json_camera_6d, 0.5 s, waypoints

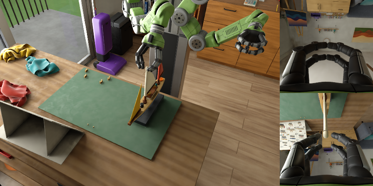R 27 -113 982, -28 95 14, 88 32 -34, 25, tips 18 -21 147, 18 21 147, -18 21 147, -18 -21 147. L 441 -177 909, -45 67 -59, 89 32 -31, 0, tips 18 8 130, 18 -5 130, -18 -6 130, -18 7 130. Base. Camera 935, 1 -72 -69
{"right": {"position": [0.027, -0.113, 0.982], "rotation": [0.370, -0.028, 0.929, 0.885, 0.315, -0.343], "gripper": 0.025, "thumb": [0.018, -0.021, 0.147], "index": [0.018, 0.021, 0.147], "middle": [-0.018, 0.021, 0.147], "ring": [-0.018, -0.021, 0.147]}, "left": {"position": [0.441, -0.177, 0.909], "rotation": [0.023, 0.670, 0.742, 0.894, 0.318, -0.315], "gripper": 0.000, "thumb": [0.018, 0.008, 0.130], "index": [0.018, -0.005, 0.130], "middle": [-0.018, -0.006, 0.130], "ring": [-0.018, 0.007, 0.130]}, "base": [0.000, 0.000, 0.000]}

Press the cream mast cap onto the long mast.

{"right": {"position": [0.018, -0.152, 0.955], "rotation": [0.322, -0.052, 0.945, 0.912, 0.285, -0.295], "gripper": 0.026, "thumb": [0.018, -0.021, 0.147], "index": [0.018, 0.021, 0.147], "middle": [-0.018, 0.020, 0.147], "ring": [-0.018, -0.021, 0.147]}, "left": {"position": [0.441, -0.176, 0.909], "rotation": [0.024, 0.670, 0.742, 0.894, 0.318, -0.315], "gripper": 0.000, "thumb": [0.018, 0.007, 0.129], "index": [0.018, -0.002, 0.129], "middle": [-0.018, -0.005, 0.129], "ring": [-0.018, 0.005, 0.129]}, "base": [0.000, 0.000, 0.000]}
